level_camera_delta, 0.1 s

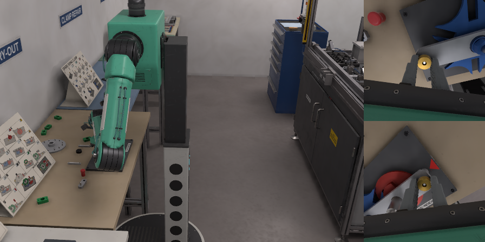R -348 940 1833, 0 100 0, 53 0 85, 22. L -362 939 1575, 1 100 0, 51 0 86, 22. Base. Camera 1009, 0 43 90, 100 -1 0

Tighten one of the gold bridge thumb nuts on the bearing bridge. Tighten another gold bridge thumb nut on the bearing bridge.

R501500503500550499478 L499500501500534500478 B500500500
